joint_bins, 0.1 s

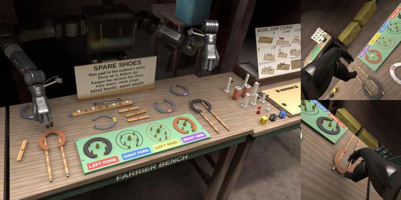R joints 81 86 -103 109 60 -37 37, 419 -431 85, 0 1 -100, 100 3 0, 35, tips 15 22 124, 24 72 125, 6 71 125, -10 40 66, -21 39 60. L joints 56 47 -16 93 62 -97 -1, 520 356 300, 0 0 -100, -94 34 0, 34, tips 15 -22 125, 23 -71 125, 7 -72 126, -10 -40 66, -21 -39 60. Torso joints 380. Base. Camera 1434 -409 920, -72 37 -59, 40 91 7

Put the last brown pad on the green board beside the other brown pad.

124 126 127 127 117 129 139 92 128 128 128 128 128 128 128 128 128 128 128 128 128 128 128 128 128 128 128 128 128 128 91 128 128 128 128 128 128 128 128 128 128 128 128 128 128 128 128 128 128 128
